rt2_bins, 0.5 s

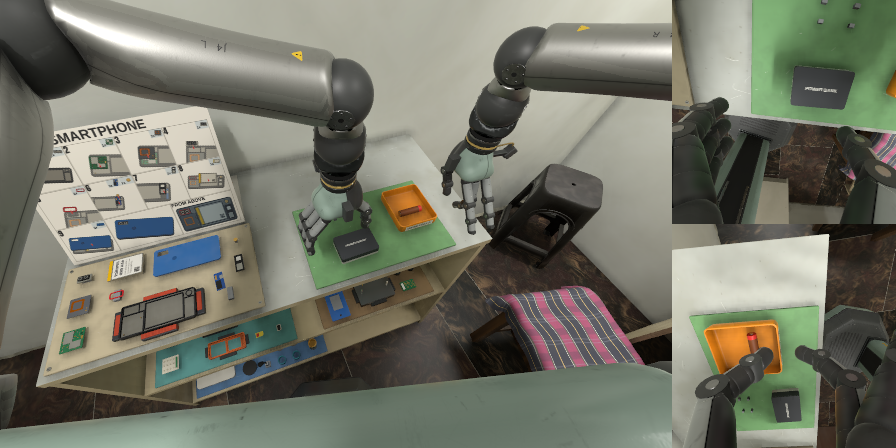R 536 -321 133, 0 1 -100, -97 -23 0, 22, tips 0 -20 145, 23 103 129, 0 19 147, -23 103 129. L 455 -40 142, -1 2 -100, 28 -96 -2, 111, tips 0 66 145, 23 -64 147, 0 -64 147, -23 -63 147. Base. Camera 128 -9 625, 58 -5 -81, -9 -100 0

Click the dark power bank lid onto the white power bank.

1 128 128 128 128 128 128 211 128 128 128 128 128 128 128 128 128 128 128 128 128 128 128 128 128 128 30 128 128 128 128 128 128 128 128 128 128 128 128 128 128 128
